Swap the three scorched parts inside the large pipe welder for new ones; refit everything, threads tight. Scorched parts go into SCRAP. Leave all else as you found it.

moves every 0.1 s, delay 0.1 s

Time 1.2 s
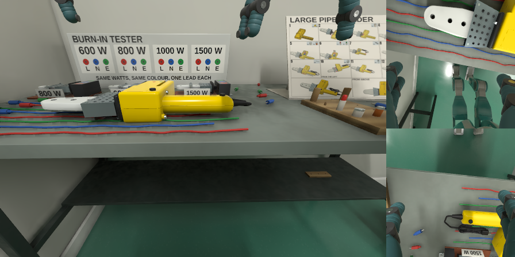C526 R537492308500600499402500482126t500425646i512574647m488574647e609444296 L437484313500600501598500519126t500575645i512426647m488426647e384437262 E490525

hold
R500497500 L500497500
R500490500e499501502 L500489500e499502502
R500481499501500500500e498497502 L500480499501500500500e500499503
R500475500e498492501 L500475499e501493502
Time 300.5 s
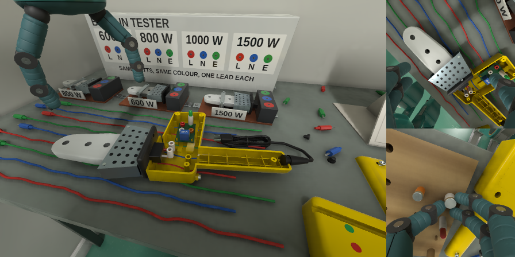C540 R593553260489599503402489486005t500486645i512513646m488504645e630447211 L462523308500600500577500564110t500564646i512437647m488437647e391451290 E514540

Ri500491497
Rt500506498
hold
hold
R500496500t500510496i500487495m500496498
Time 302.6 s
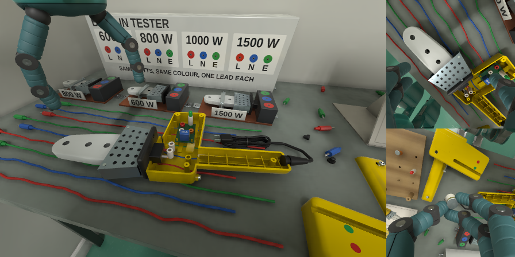C540 R563509275490599503401490492000t500489644i512514647m488498642e622429221 L462523305500600500576500564110t500564646i512437647m488437647e391451287 E514540

R452499527500504501500i500481492
R453499527501504500500
R453500527501504500500
R452501527500504501500
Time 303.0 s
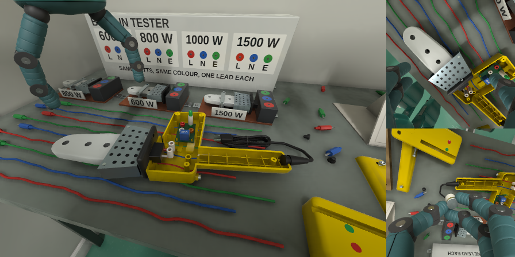C540 R545509288491599504400491498000t500489644i512514647m488498642e608427245 L462523307500600500577500564110t500564646i512437647m488437647e391451290 E514540

R452500527500503501500
R453500527501503501500e458498533
R453500527501504500500t500511496i500480491
R454499527501504500500
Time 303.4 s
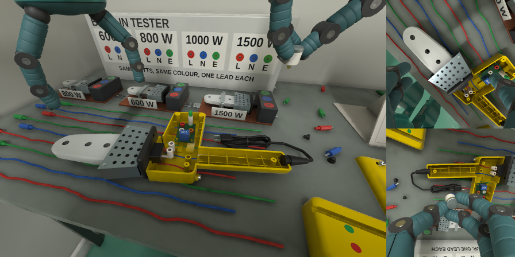C540 R523509298491599505401490503000t500489644i512514647m488498642e589426258 L462523305500600500576500564110t500564646i512437647m488437647e391450286 E514540

R453501527500504501500
R454504527500504501500
R455509526501504500500
R463523521501503500500
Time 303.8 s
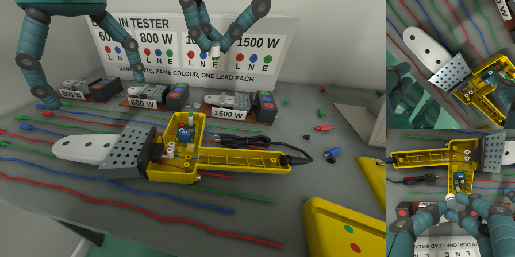C540 R501512311491599505401490510000t500488645i512514647m488498642e568431268 L462523305500600500576500564110t500564646i512437647m488437647e391450287 E514540

R473538516
R485549510
R493550505
R497543502
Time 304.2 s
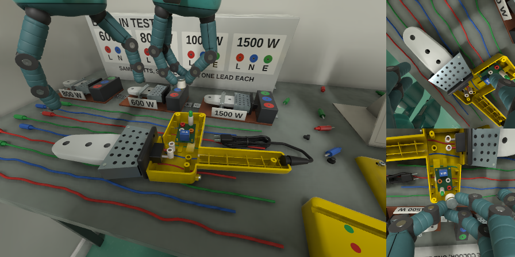C540 R495531314491599505401490511000t500488645i512514647m488498642e558444274 L462523305500600500576500564110t500564646i512437647m488437647e391450287 E514540

R498531502
R499516501
R501505500
hold
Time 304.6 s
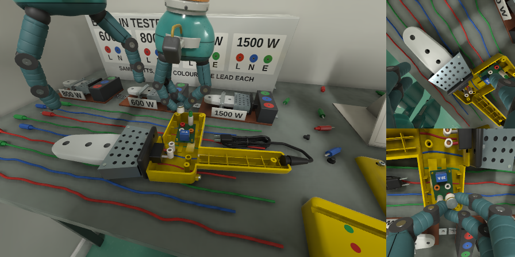C540 R494539315491599506401490511000t500488645i512514647m488498642e556449275 L462523305500600500576500564110t500564646i512437647m488437647e391450287 E514540

hold
R500504500500500502500
R500509500500500503500
R501511499500500503500
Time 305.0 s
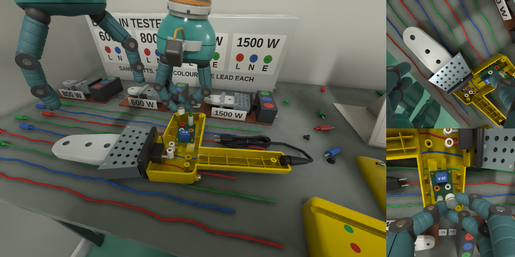C540 R494541315488599506401488511000t500488645i512514647m488498642e558451275 L462523305500600500576500564110t500564646i512437647m488437647e391450287 E514540

R501510499500500502500
R501510500
R500510500
R499506500
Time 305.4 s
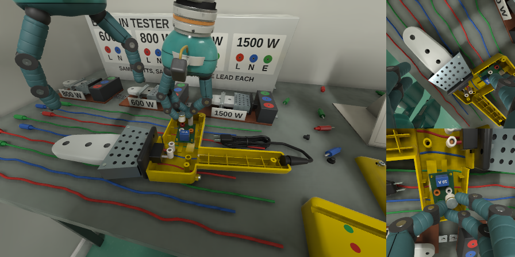C540 R494546315487599506402486511000t500488645i512514647m488498642e558454275 L462523305500600500576500564110t500564646i512437647m488437647e391450287 E514540

hold
hold
R500503500500500501500
R500506500
R500508501
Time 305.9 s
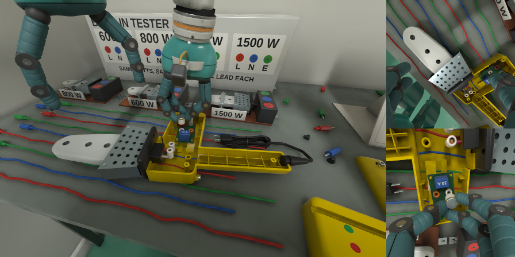C540 R494547315486599506402485511000t500488645i512514647m488498642e558455276 L462523305500600500576500564110t500564646i512437647m488437647e391450287 E514540

R500507500499500500500i500479490m500497499
R500505500
R500503500
R500502500
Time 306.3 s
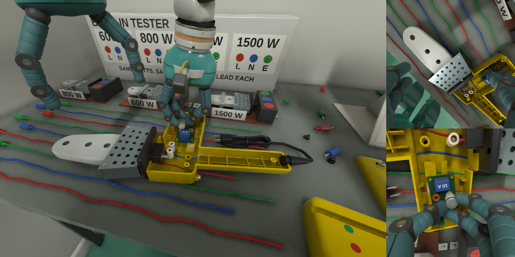C540 R494550315486599505402485511000t500488645i512513647m488497642e558457276 L462523305500600500576500564110t500564646i512437647m488437647e391450287 E514540

R500502500
hold
R500502500
hold
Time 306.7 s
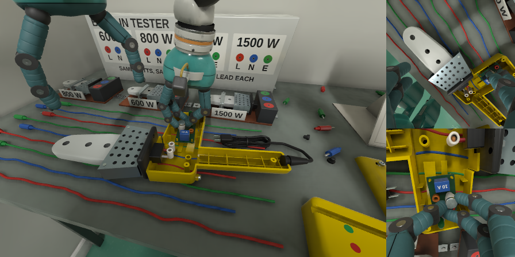C540 R494550315486599505402485511000t500488645i512513646m488497642e557457276 L462523305500600500576500564110t500564646i512437647m488437647e391450287 E514540

hold
hold
R500501500
R500502500
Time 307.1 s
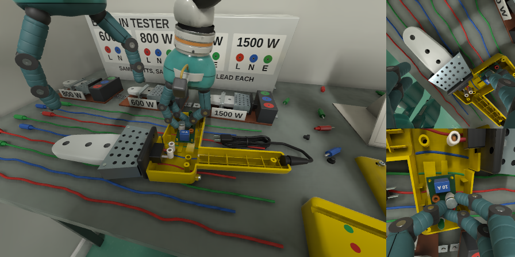C540 R494551315486599505402485511000t500488645i512513646m488497642e557458276 L462523305500600500576500564110t500564646i512437647m488437647e391450287 E514540

R500502500
R500502500
hold
hold
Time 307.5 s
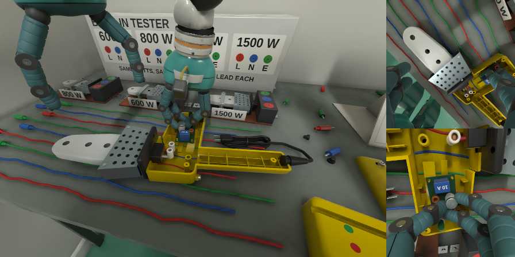C540 R494551315486599505402485511000t500488645i512513646m488497642e557458276 L462523305500600500576500564110t500564646i512437647m488437647e391450287 E514540

hold
R500502500t500506498i500489496m500499500
R500503500t500499500i500499500m500499500
Rt500498500i500501500m500502500
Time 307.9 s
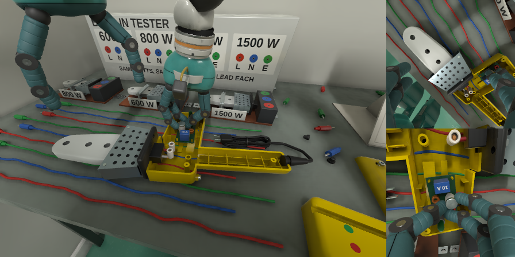C540 R494552315486599505402485511002t500487645i512514647m488497643e557458276 L462523305500600500576500564110t500564646i512437647m488437647e391450287 E514540

Rt500497500i500503500m500503500
Rt500496500i500503500m500505500
Ri500503499
Rt500495500
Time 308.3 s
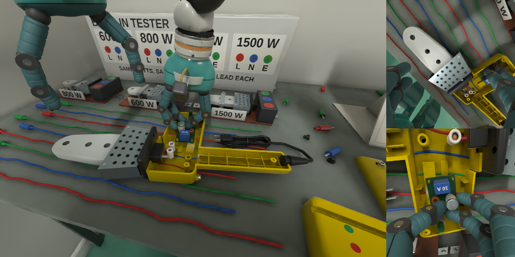C540 R494552315486599505402485511007t500486644i512517646m488502642e557459276 L462523305500600500576500564110t500564646i512437647m488437647e391451287 E514540

R501500500t500495501i500500499
Rt500494501i500499500
hold
Rt500494502
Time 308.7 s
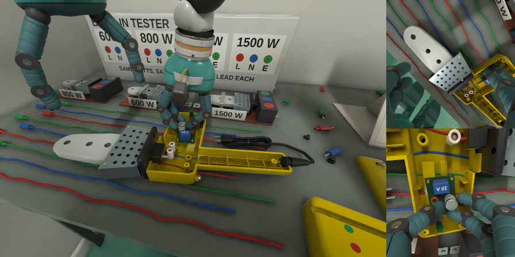C540 R494552315486599505402485511009t500484644i512517646m488502643e557458276 L462523305500600500576500564110t500564646i512437647m488437647e391450287 E514540

hold
hold
R501496501
R501492500t500495502
R499489500t500499501m500506501
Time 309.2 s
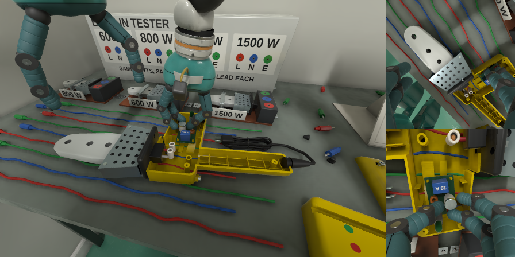C540 R494550315486599505402485511013t500479646i512517646m488502643e558457276 L462523305500600500576500564110t500564646i512437647m488437647e391450287 E514540

R497490500t500503500m500510503
R495493499501500499500m500511503
R492496498501500498500m500509502
R491498498500500498500m500506502
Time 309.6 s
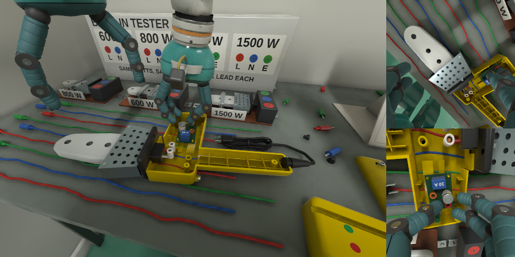C540 R492547314487599506401487511016t500482646i512517646m488513645e556455276 L462523305500600500576500564110t500564646i512437647m488437647e391450287 E514540

R492499498500500498500
R495500499501501498500
R497502499
R499504499
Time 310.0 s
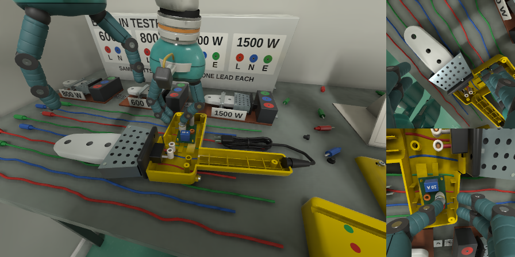C540 R490547314490599507401489511018t500482646i512517646m488516647e552454276 L462523305500600500576500564110t500564646i512437647m488437647e391450287 E514540

R501505500
R501506499t500501500
R501508499
R501509499
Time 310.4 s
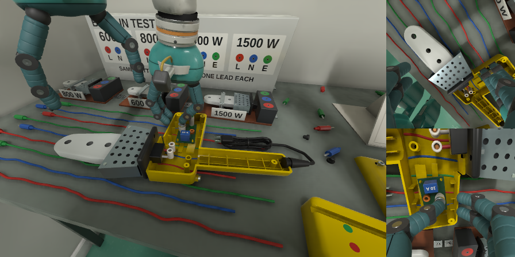C540 R490548314490599507401489511015t500484645i512517646m488516647e552455276 L462523305500600500576500564110t500564646i512437647m488437647e391451287 E514540

R501510498t500498501
R500512498
R500513497t500496502
R500514497t500495503
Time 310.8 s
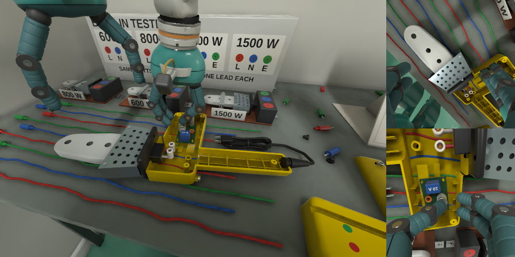C540 R491548314491599507401490511013t500487643i512517646m488516647e553455276 L462523305500600500576500564110t500564646i512437647m488437647e391451287 E514540

R499516497499499501500t500493504
R499515498t500491505
R498515498t500490506
R497515498t500488506
